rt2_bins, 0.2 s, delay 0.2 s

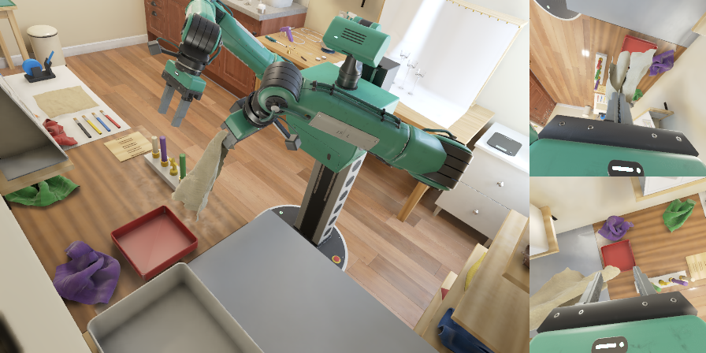R 669 -126 1258, 43 -3 -90, -7 -100 0, 57. L 630 62 1278, 5 -50 -86, 100 10 0, 2. Base. Camera 1036 499 1727, -58 -46 -67, -71 69 14

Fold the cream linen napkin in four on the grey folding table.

0 122 120 127 134 145 111 117 128 128 128 128 128 128 255 128 128 128
